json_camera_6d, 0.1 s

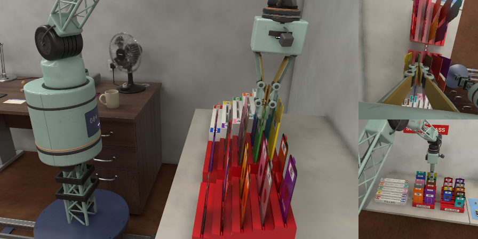R 232 -26 813, -5 91 41, -98 -12 13, 1. Base. Camera 535, 0 -91 -40
{"arm": {"position": [0.232, -0.026, 0.813], "rotation": [-0.165, 0.399, -0.902, -0.985, -0.117, 0.129], "gripper": 0.001}, "base": [0.000, 0.000, 0.000]}

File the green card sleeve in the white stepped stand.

{"arm": {"position": [0.234, -0.056, 0.799], "rotation": [-0.165, 0.398, -0.902, -0.985, -0.115, 0.129], "gripper": 0.000}, "base": [0.000, 0.000, 0.000]}
